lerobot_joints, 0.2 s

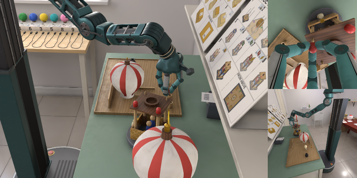R joints 33 52 52 30 -78 132, 608 -285 225, -1 1 -100, -96 -27 0, 12, tips 0 -14 151, 13 8 152, -11 7 152. Torso joints 835. Base. Camera 504 -1227 838, -2 84 -54, 100 3 1
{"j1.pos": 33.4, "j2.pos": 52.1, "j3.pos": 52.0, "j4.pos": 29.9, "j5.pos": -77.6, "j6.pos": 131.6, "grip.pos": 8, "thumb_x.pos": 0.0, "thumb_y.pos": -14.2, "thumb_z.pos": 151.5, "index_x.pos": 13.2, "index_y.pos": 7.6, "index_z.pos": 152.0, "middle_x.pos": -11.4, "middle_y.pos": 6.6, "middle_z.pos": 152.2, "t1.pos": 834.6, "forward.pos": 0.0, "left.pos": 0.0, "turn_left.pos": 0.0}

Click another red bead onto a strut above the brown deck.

{"j1.pos": 33.6, "j2.pos": 51.7, "j3.pos": 50.7, "j4.pos": 30.1, "j5.pos": -75.9, "j6.pos": 130.4, "grip.pos": 0, "thumb_x.pos": 0.0, "thumb_y.pos": -5.1, "thumb_z.pos": 147.1, "index_x.pos": -0.6, "index_y.pos": -1.3, "index_z.pos": 144.1, "middle_x.pos": 0.8, "middle_y.pos": 0.5, "middle_z.pos": 145.8, "t1.pos": 834.6, "forward.pos": 0.0, "left.pos": 0.0, "turn_left.pos": 0.0}
